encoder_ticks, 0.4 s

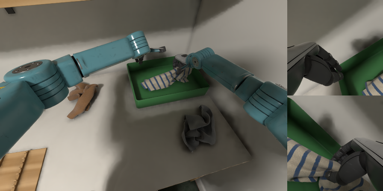R joints 69 19 -67 44 52 -34 14, 716 -182 88, 17 4 -98, 95 25 17, 21, tips 15 30 124, 21 65 125, 4 66 125. L joints 80 4 -80 61 27 -71 85, 674 19 184, 21 -9 -97, -94 -31 -18, 2, tips 15 -38 124, 21 -56 126, 4 -56 125. Torso joints 327. Base. Head 0 52. Camera 137 0 596, 62 0 -78, 0 -100 0
2832,2261,1287,2552,2642,1658,2206,21,15,30,124,21,65,125,4,66,125,2959,2097,1133,2747,2352,1242,3011,2,15,-38,124,21,-56,126,4,-56,125,327,0,0,2048,2048,2635

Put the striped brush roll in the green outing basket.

2828,2254,1287,2541,2641,1663,2204,5,16,42,121,21,58,123,4,62,124,2959,2097,1133,2747,2352,1242,3011,2,15,-39,124,21,-56,126,4,-55,125,327,0,0,2048,2048,2636
